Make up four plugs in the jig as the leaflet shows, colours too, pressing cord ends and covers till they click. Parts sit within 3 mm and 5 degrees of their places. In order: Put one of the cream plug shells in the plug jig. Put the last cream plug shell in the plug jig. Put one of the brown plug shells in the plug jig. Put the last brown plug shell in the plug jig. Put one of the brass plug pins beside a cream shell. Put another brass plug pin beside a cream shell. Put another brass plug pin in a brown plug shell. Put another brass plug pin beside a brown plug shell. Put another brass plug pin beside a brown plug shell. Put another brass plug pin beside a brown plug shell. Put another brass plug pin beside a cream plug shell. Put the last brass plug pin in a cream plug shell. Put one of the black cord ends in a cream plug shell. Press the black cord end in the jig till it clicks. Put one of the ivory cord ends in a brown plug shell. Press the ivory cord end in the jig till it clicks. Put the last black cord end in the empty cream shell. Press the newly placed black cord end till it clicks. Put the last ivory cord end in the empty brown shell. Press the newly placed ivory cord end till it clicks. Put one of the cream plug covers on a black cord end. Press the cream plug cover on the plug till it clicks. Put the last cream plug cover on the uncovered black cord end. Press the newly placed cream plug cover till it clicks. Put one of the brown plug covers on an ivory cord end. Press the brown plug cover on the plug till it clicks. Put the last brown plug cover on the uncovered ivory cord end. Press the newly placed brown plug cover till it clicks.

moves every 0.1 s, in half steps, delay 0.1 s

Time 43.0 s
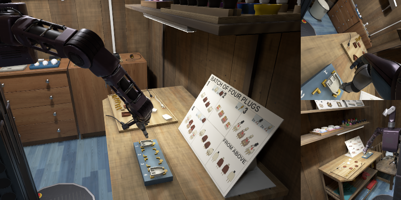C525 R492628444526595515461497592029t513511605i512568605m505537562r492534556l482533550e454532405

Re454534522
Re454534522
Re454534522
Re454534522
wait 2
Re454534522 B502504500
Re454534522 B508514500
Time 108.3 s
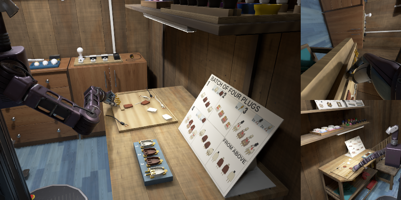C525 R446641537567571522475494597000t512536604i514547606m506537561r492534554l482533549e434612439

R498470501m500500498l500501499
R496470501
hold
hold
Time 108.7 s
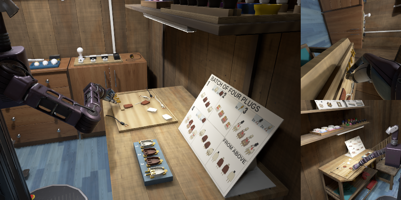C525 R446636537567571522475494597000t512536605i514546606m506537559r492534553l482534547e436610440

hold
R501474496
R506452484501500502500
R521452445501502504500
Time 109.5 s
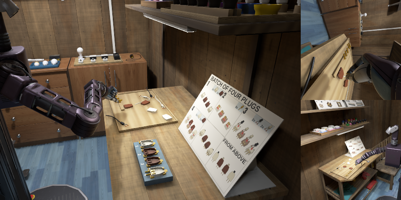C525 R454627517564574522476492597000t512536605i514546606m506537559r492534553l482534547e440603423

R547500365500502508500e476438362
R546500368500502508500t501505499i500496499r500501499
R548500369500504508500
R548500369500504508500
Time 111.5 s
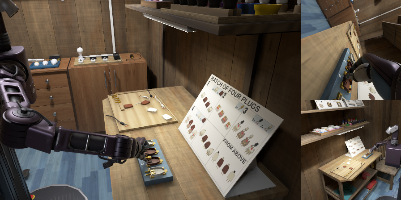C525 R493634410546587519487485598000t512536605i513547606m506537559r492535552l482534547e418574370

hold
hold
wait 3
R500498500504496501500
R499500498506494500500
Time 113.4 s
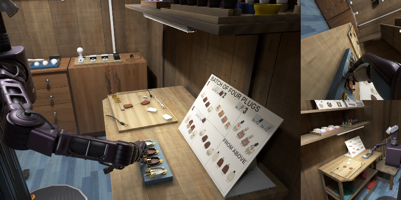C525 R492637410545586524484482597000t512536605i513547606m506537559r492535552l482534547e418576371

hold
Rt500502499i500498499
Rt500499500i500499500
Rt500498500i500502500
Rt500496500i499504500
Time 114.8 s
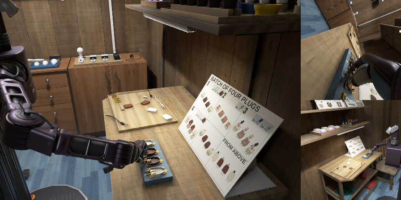C525 R492635410545586524484482597001t512529605i513550606m506536562r492534556l482533550e418576370

R499486502
hold
hold
hold
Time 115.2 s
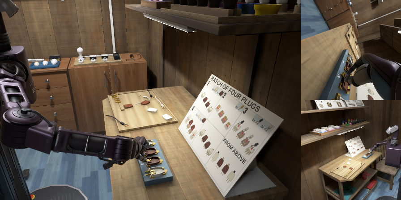C525 R492632410545586524484482597001t512529605i513550606m506536562r492534556l482533550e418574370

R493480514t500499500i500501500
R488464534
R474468573499498498500
R462486607
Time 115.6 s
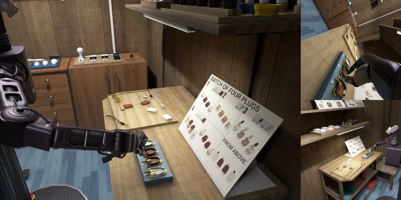C525 R491628415545586523484482597002t512528605i513550606m506537563r492534556l482533550e416573369

R455496628499498498500
R453498636499498498500
R452498639499496498500
R452500639e539512531
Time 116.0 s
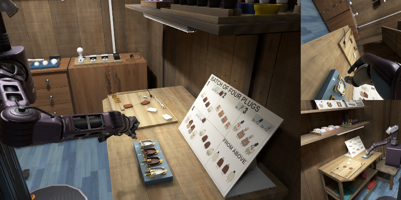C525 R480627444546586523482483597003t512528605i513550606m506537563r492534556l482533550e419574371

R452500639501498498500e551508542
R452498639501498498500e555514552
R451498637499496498500e556532564
R452498639e558544578
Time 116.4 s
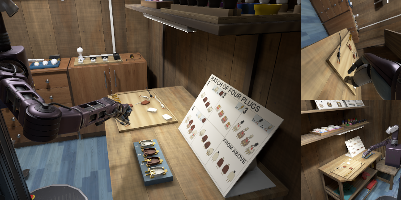C525 R472627469546585524480483597003t512528605i513550606m506537563r492534556l482533550e427576378

R452500639499498496500e555550589
R452498639
R453498635
R453500635499500498500
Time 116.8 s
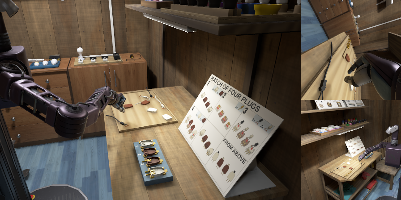C525 R462627498547585524478484596003t512528605i513550606m506537563r492534556l482533550e439586397

R451500637499498496500
R453498635501498496500
R456500623
R459502612499498498500
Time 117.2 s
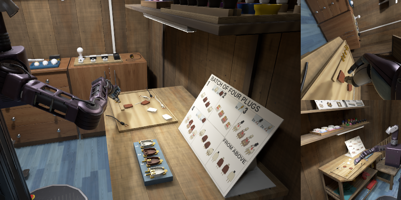C525 R453627526548584525477485596003t512528605i513550606m506537563r492534556l482533550e444595423

R468512589
R475524569499498498500
R485534537
R493534514
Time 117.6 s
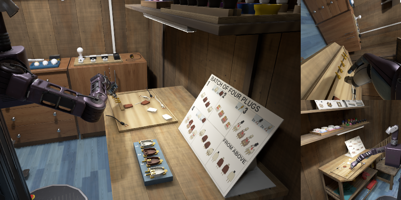C525 R446630543549584525476485596003t512528605i513550606m506537563r492534556l482533550e442600443

R499524502
hold
hold
hold
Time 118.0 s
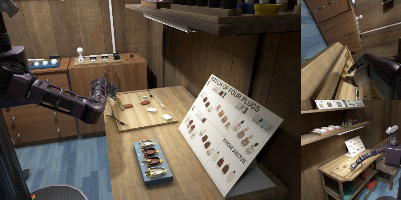C525 R446634544549583525476485596003t512528605i513550606m506537563r492534556l482533550e440602445

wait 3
R498506501499500498500
R496512499
R496516499498500499500
R498516501
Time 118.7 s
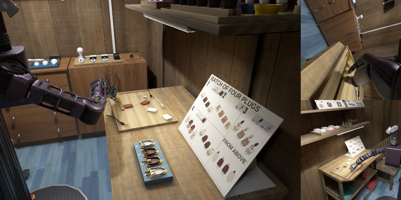C525 R446636543550583525476486596003t512528605i513550606m506537563r492534556l482533550e439603444

R498516501
R498514501
R498510501
R498506501
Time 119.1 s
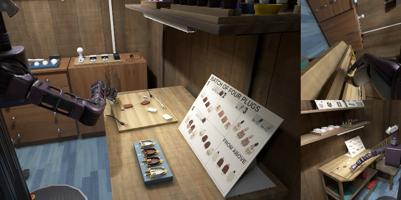C525 R446639543550583524476487596003t512528605i513550606m506537563r492534556l482533550e438605445

R498504501
hold
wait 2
Rt500506500i500494500
hold
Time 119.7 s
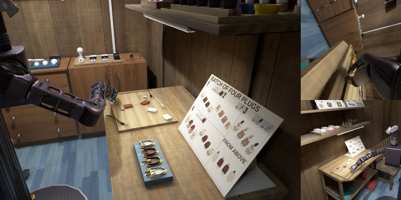C525 R446640543550583524476487596003t512528605i513550606m506537563r492534556l482533550e438605444

Rt500506500i501493500
Rt500503499
R498496501t501504498i501495498m500500498r500500499l500500499
R498490501r500500498l500500498
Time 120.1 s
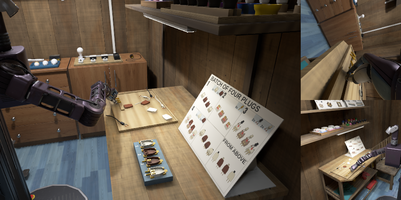C525 R446640543550583524476487596000t512533605i514545606m506537563r492534556l482533550e438605444

R498480501t501506499i501496499m500500497
R498470501r500500498l500500498e513478501
R498472501i500498499
hold
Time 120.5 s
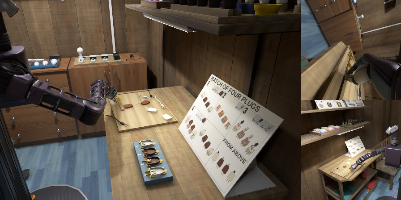C525 R446636543550583524476487596000t513533605i515543605m506537560r492534554l482533548e439603445

hold
hold
hold
R501476496
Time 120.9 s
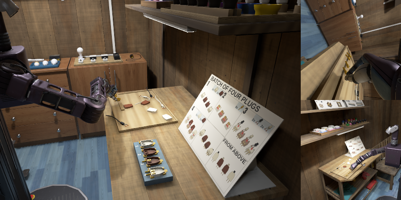C525 R446635543550583524476487596000t513532605i514542605m506537559r492534553l482533547e440602445

R504456482
R517458446
R529476407500502500500
R541490380
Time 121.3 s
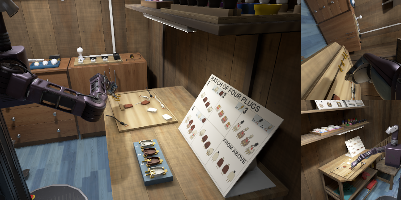C525 R448628539550583524476487596000t513532605i514542605m506537559r492534553l482533547e443598440

R541498373500504500500
R543500373
R541502373498504499500
R541500373
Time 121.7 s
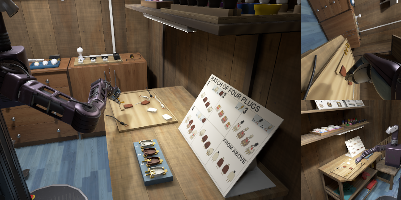C525 R457627513550583524478486597000t513532605i514542605m506537559r492534553l482533547e443594414

R542500371500504500500
R543500373
R542500371500504500500
R543500373
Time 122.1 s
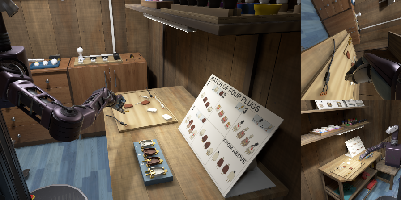C525 R467627483551583522480486597000t513532605i514542605m506537559r492534553l482533547e432582385

R543500373498504501500
R543500375498504501500
R541500375499504498500
R541500375499504498500
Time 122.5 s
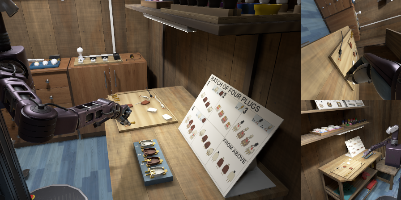C525 R475627459552583521483487598000t513532605i514542605m506537559r492534553l482533547e424574375

R541500375
R542498377500502500500
R541498382500502500500
R537500389500504500500
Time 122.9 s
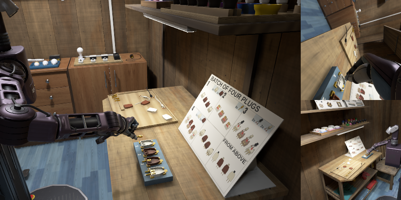C525 R484627433553583519485487598000t513532605i514542605m506537559r492534553l482533547e415571367

R532502403
R525514423499502498500
R519526445
R509534471
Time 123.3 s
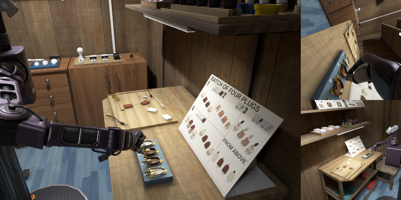C525 R491628412554582519487486598000t513532605i514542605m506537559r492534553l482533547e413570366

R504532491
R499520502
hold
R499500502498502501500
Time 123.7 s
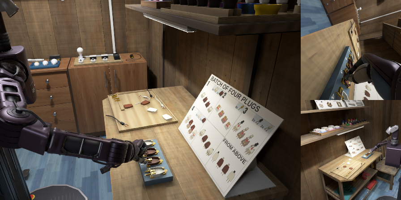C525 R493634408554582519487486598000t513532605i514542605m506537559r492534553l482533547e415573368

hold
hold
hold
hold
hold
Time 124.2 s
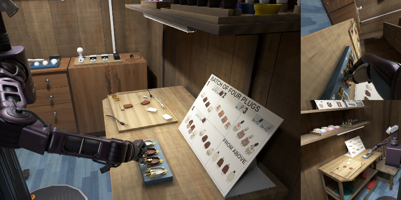C525 R493634408554582518488487598000t513532605i514542605m506537559r492534553l482533547e415573368

hold
R497500503499502496500
R495500503496504493500
R495502503
R499502502
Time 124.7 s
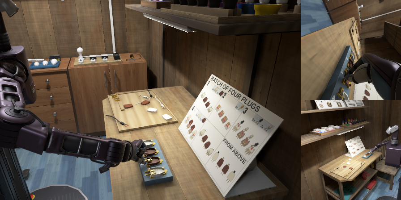C525 R492635408557581516489489599000t513533605i514543605m506537559r492534553l482533547e414572367

R501504502
R501504502
R496504501
R494504502
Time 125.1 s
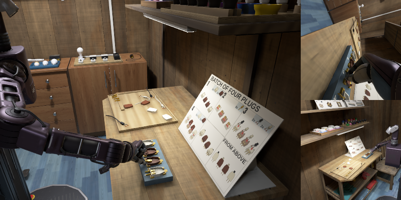C525 R492636408557581515489489599000t513533605i514543605m506537559r492534553l482533547e414572367

hold
R498502501
R500504500
R501504502
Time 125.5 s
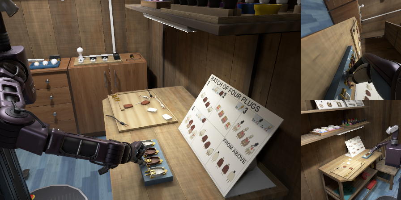C525 R492636408557581515489489599000t512533605i514543605m506537559r492534553l482533547e414573367

R501502502499500502500
R501498502497500505500
hold
hold
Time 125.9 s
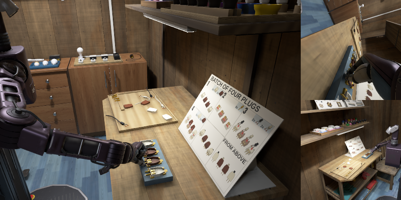C525 R492637408555582515489490599000t512533605i514543605m506537559r492534553l482533547e414573367

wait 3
R501498502500498500500
hold
hold
R499498502
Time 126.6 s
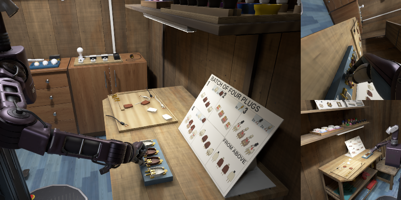C525 R492637408555582515488490599000t512533605i514543605m506537559r492534553l482533547e415573368

hold
R499498502
Rt501505498i500498499m500500499r500500499
Rt500502500i500499500
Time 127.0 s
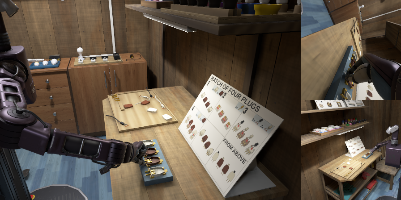C525 R492637408555582515488490599000t512533605i514543605m506537559r492534553l482533547e415573368

R500498500t500499500i500501500m500500501r500500501
R500496500t500497500i499503501m500500501r500500501
Rt500496499i499505500
R498496501
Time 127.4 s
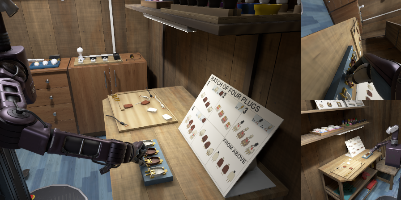C525 R492636408555582515488490599000t512530605i514544606m506537559r492534553l482533547e415573368

R498496501t500499500i499504500l500500501
Rt500501500i499504500m500500502r500500501
Ri499504500r500500502l500500501
R499498502t500502500i499504500l500500501
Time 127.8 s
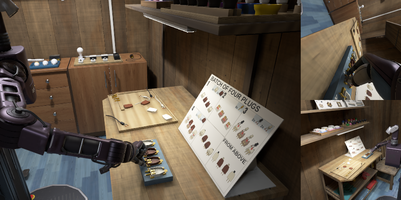C525 R492636408555582515488490599000t512529605i514544606m506536561r492534554l482533548e415573367

Ri499504500m500500501l500500501
Ri499503500l500500501
Rt500499500i499505500l500500501
R500498500i499505500
Ri499505500
Ri499505499
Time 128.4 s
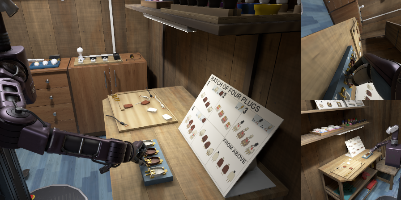C525 R492636408555582515488490599000t512529605i514545606m506536562r492534555l482533550e415573367

R499498502
Ri500503499
hold
hold
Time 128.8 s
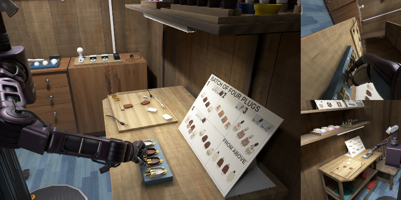C525 R492636408555582515488490599001t512529605i513549605m506537562r492534555l482533550e415573367

R498496501
R498490501
R499484502
R499480502
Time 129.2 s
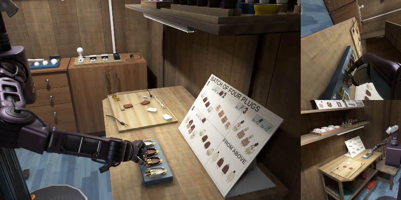C525 R492635408555582515488490599001t512529605i513549605m506537562r492534555l482533550e414572367

R499484502
hold
R501496502
hold
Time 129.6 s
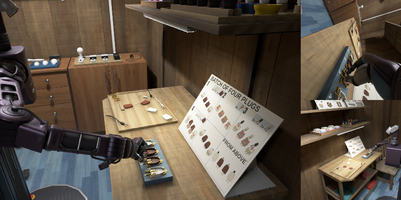C525 R492632408555582515488490599001t512529605i513549605m506537562r492534555l482533550e414571367

hold
R493480514i500501500
R488466532
R477470568501498502500
